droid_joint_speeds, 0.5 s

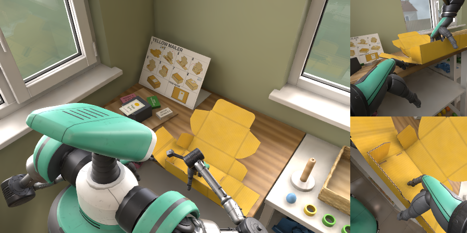R joints 54 32 -70 112 36 -84 55, 418 -23 829, -22 -7 -97, 93 27 -24, 90, tips 16 -5 124, 23 97 127, 6 102 124, -10 40 66, -21 39 60. L joints -36 33 6 118 111 -22 -61, 354 199 790, 35 -57 -74, -85 13 -51, 96, tips 15 12 123, 24 -106 124, 6 -104 126, -10 -40 66, -21 -39 60. Torso joints 266. Base. Camera -213 -441 1886, 57 47 -67, 63 -78 -1

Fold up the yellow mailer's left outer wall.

[0.00, 0.01, 0.00, 0.01, 0.00, 0.00, 0.00, 0.31, 0.000, 0.003, 0.000, 0.000, -0.002, 0.000, 0.000, 0.000, 0.000, 0.000, 0.002, -0.007, 0.000, 0.000, -0.007, 0.15, 0.46, -0.11, 0.10, 0.15, -0.01, 0.87, 0.00, 0.000, 0.000, 0.000, 0.002, -0.002, 0.000, -0.001, -0.001, 0.002, 0.000, 0.000, 0.000, 0.000, 0.000, 0.000, 0.001, 0.000, 0.000, 0.000]
